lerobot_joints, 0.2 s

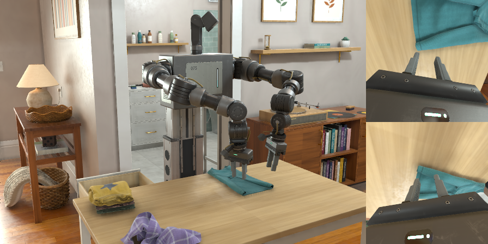R joints 84 9 -107 66 -68 11 30, 571 -92 889, -11 13 -99, -88 -48 4, 36. L joints 84 11 -104 71 -69 7 45, 564 86 895, -8 -15 -99, -96 29 4, 39. Torso joints 806. Base. Camera 1830 -1005 1445, -87 45 -21, 46 89 -1
{"right_j1.pos": 84.3, "right_j2.pos": 9.1, "right_j3.pos": -107.0, "right_j4.pos": 66.2, "right_j5.pos": -68.4, "right_j6.pos": 11.4, "right_j7.pos": 30.4, "right_grip.pos": 32, "left_j1.pos": 83.8, "left_j2.pos": 11.0, "left_j3.pos": -103.9, "left_j4.pos": 71.2, "left_j5.pos": -68.7, "left_j6.pos": 7.3, "left_j7.pos": 44.6, "left_grip.pos": 36, "t1.pos": 805.9, "forward.pos": 0.0, "left.pos": 0.0, "turn_left.pos": 0.0}

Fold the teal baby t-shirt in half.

{"right_j1.pos": 82.1, "right_j2.pos": 9.6, "right_j3.pos": -104.9, "right_j4.pos": 64.2, "right_j5.pos": -67.9, "right_j6.pos": 10.1, "right_j7.pos": 37.3, "right_grip.pos": 35, "left_j1.pos": 82.1, "left_j2.pos": 9.9, "left_j3.pos": -103.3, "left_j4.pos": 67.4, "left_j5.pos": -68.0, "left_j6.pos": 7.3, "left_j7.pos": 47.5, "left_grip.pos": 36, "t1.pos": 805.9, "forward.pos": 0.0, "left.pos": 0.0, "turn_left.pos": 0.0}
